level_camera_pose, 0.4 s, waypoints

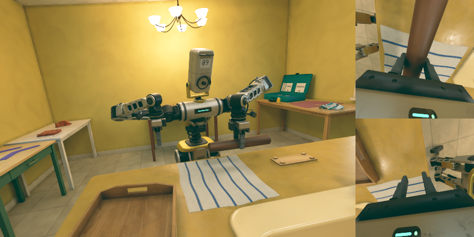R -119 295 807, 0 100 0, -11 0 99, 37. L 265 329 769, 1 100 0, 12 0 -99, 45. Base. Camera 453, -2 22 97, 100 9 0
R470574452500600500489500599037 L566582442501600500512500401045 B500500500

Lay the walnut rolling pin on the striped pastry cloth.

R470574452501600500489500599037 L541582440501600500512500401035
